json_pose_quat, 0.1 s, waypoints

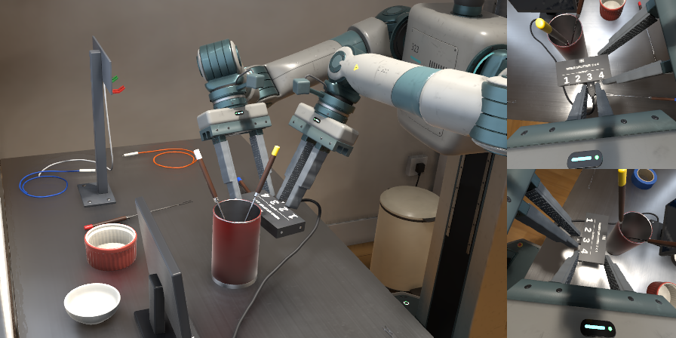R 611 218 98, -12 53 -84, 96 27 3, 60. L 550 247 101, 44 10 -89, 25 -97 2, 19. Camera 969 1206 650, -31 -85 -43, -95 32 5
{"right": {"position": [0.611, 0.218, 0.098], "rotation": [0.218, -0.578, -0.765, -0.182], "gripper": 0.060}, "left": {"position": [0.550, 0.247, 0.101], "rotation": [0.021, -0.965, -0.124, -0.228], "gripper": 0.019}}

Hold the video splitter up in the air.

{"right": {"position": [0.604, 0.217, 0.099], "rotation": [0.231, -0.566, -0.773, -0.171], "gripper": 0.049}, "left": {"position": [0.557, 0.249, 0.103], "rotation": [0.023, -0.963, -0.129, -0.237], "gripper": 0.000}}
